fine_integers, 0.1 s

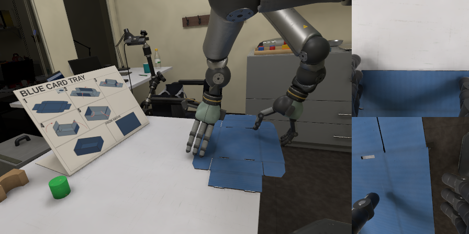R 351 -35 756, 42 1 -91, -91 -5 -42, 86, tips 0 -53 145, 23 51 147, 0 51 147, -23 51 147. L 569 88 760, 26 5 -97, 5 -100 -4, 126, tips 0 77 144, 23 -74 147, 0 -74 147, -23 -75 146. Base. Camera 344 723 1127, 41 -83 -37, -91 -41 -9
35139,-3491,75593,-20328,19309,-4310,8613,0,-5302,14509,2303,5079,14662,0,5080,14662,-2303,5081,14662,56936,8752,76004,-30678,-673,-4010,12610,0,7743,14436,2303,-7406,14654,0,-7406,14654,-2303,-7507,14628,0,0,0

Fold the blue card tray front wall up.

36832,-4118,75638,-20589,18879,-4308,8677,0,-5316,14501,2303,5083,14659,0,5084,14658,-2303,5085,14658,56613,8694,75316,-30905,-760,-3993,11879,0,7293,14627,2303,-7410,14652,0,-7410,14652,-2303,-5951,15117,11,0,-4
